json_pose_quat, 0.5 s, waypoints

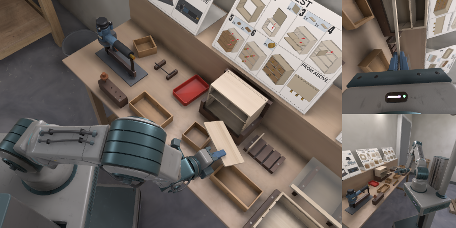R 147 -526 136, 51 -76 -39, 16 -36 92, 5. Base. Camera -240 -341 1030, 51 -2 -86, 4 -100 4
{"arm": {"position": [0.147, -0.526, 0.136], "rotation": [0.522, 0.806, 0.215, 0.179], "gripper": 0.005}, "base": [0.000, 0.000, 0.000]}

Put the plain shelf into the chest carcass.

{"arm": {"position": [0.233, -0.525, 0.092], "rotation": [0.625, 0.625, 0.332, 0.331], "gripper": 0.000}}
